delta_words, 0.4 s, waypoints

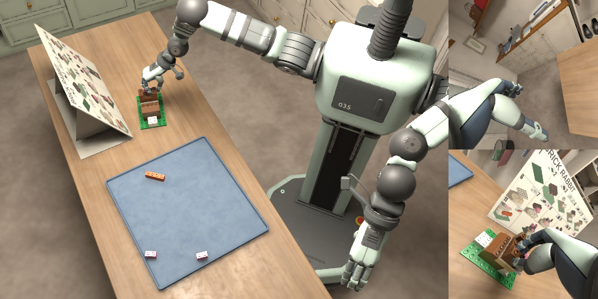R -243 1171 1081, -1 100 -3, -99 -2 -13, 11, tips 12 27 104, 20 50 106, 6 51 105, -9 36 46. L 269 890 345, 0 100 0, 41 0 91, 81, tips 13 10 103, 18 -89 104, 3 -89 105, -11 -90 102. Base. Camera 1280, 0 82 58, 100 0 0

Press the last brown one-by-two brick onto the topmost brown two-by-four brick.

R right 1 near 2 tipaway 0 open 3t500498500i500502500m500502500r500500500 L left 1 B500500500
